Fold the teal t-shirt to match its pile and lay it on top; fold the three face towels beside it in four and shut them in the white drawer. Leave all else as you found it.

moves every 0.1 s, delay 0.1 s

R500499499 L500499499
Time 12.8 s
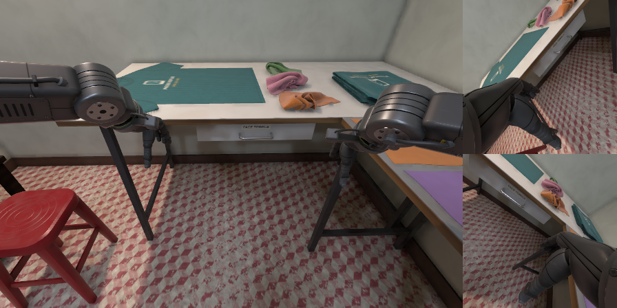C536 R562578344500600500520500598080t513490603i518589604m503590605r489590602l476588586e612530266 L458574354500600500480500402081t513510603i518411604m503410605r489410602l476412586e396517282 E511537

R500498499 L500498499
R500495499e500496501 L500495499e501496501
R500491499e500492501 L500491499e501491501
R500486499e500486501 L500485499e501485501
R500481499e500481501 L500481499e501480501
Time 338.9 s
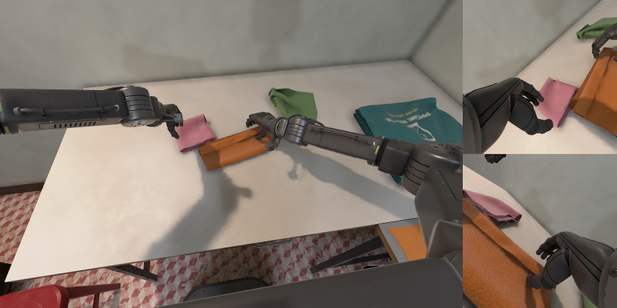C554 R521642378473592527449462578040t513513604i518566605m503565605r489565602l477568592e596583300 L462619359514599499497500400036t513485604i517436606m503437605r489437602l477434592e402545290 E491554

R494499512
R493499515
R492498516
R492498516
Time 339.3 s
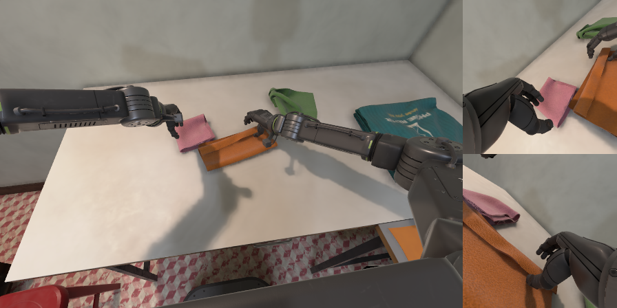C554 R519642382472592527449462578040t513513604i518566605m503565605r489565602l477568592e592582303 L462619359514599499497500400036t513485604i517436606m503437605r489437602l477434592e402545290 E491554

R492496516
R492495515
R493493514
R494489513
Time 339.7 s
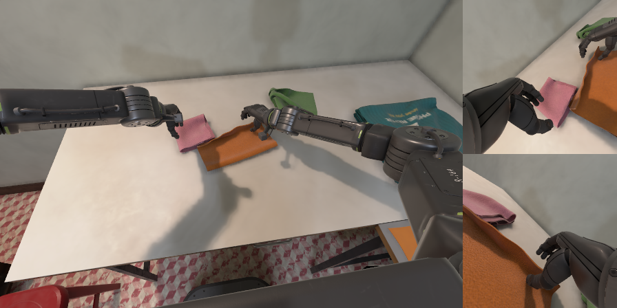C554 R517642388472592526449463578040t513513604i518566605m503565605r489565602l477568592e587580307 L462619359514599499497500400036t513485604i517436606m503437605r489437602l477434592e402545290 E491554

R495486511
R497483507
R499482502
R502482500
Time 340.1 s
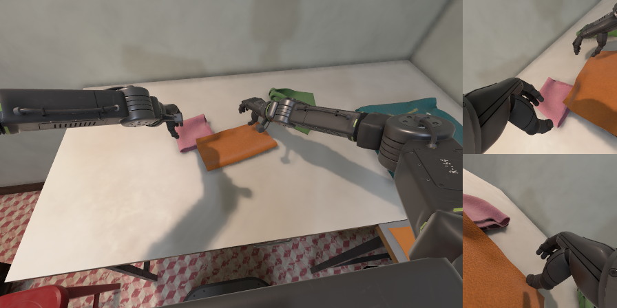C554 R515638392472592527449462578040t513513604i518566605m503565605r489565602l477568592e584576311 L462619359514599499497500400036t513485604i517436606m503437605r489437602l477434592e402545290 E491554

R503482499
R503483499
R503487499e503486502
R502491498e501489503
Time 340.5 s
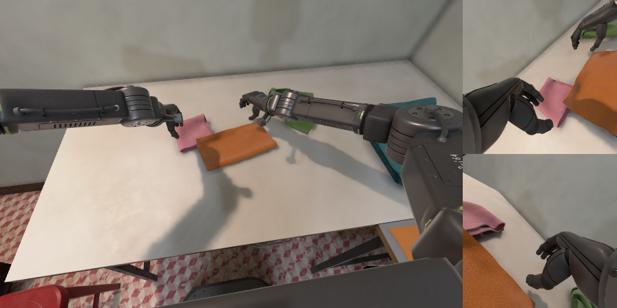C554 R516632392473592527449462578040t513513604i518566605m503565605r489565602l477568592e586571311 L462619359514599499497500400036t513485604i517436606m503437605r489437602l477434592e402545290 E491554

hold
hold
R500499499
hold
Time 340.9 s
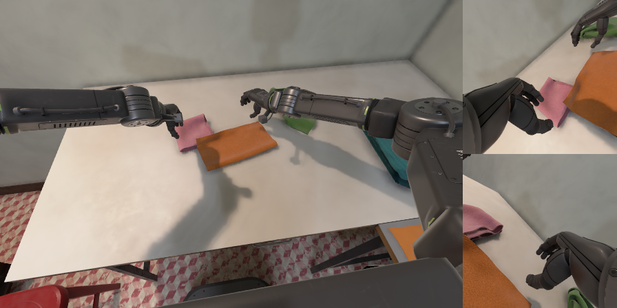C554 R516630392473592527449462578040t513513604i518566605m503565605r489565602l477568592e587569311 L462619359514599499497500400036t513485604i517436606m503437605r489437602l477434592e402545290 E491554

hold
R501500496499497499500t500499500i500501500m500501500r500502500l500501500 L497499497
R504500494499493497500 L495498495501501500500
R508499492498489495500 L491497493502502500500
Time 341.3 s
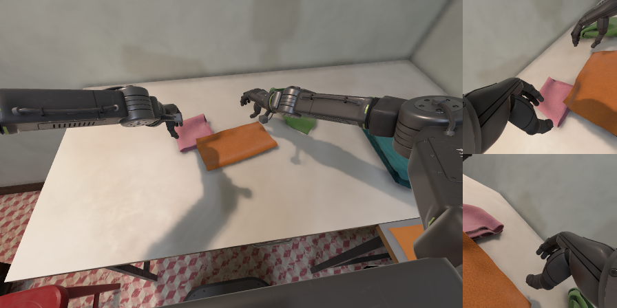C554 R516630392473593526448463577041t513513604i518566605m503566605r489566602l477568592e586568312 L461619359514599499497500400036t513485604i517436606m503437605r489437602l477434592e401545290 E491554

R512499491498485493500 L488497491502503500500
R516498492497483492500 L486496489503503500500
R518497492498483491500 L485496488
R517496492498482490500e479472508 L484495488503502499500
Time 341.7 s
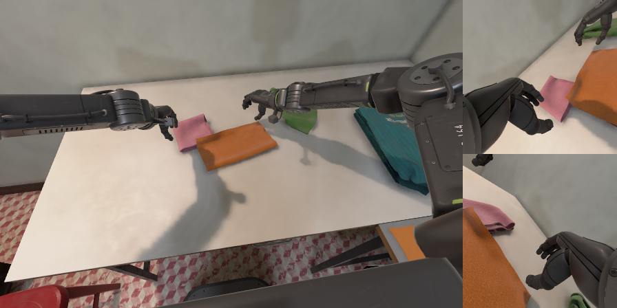C554 R520630389475595519433469567042t513512604i518567605m503566605r489567602l477569592e582553316 L457618356514599502494503400036t513485604i517436606m503437605r489437602l477434592e397545287 E491554

R515498490498481490500e488487504 L484495489502502499500
R513501489499481490500e494496502 L484495488502502500500
R512502489499481491500e496500501 L483496488502502500500
R510502490500481492500e496502501 L482496488502502500500
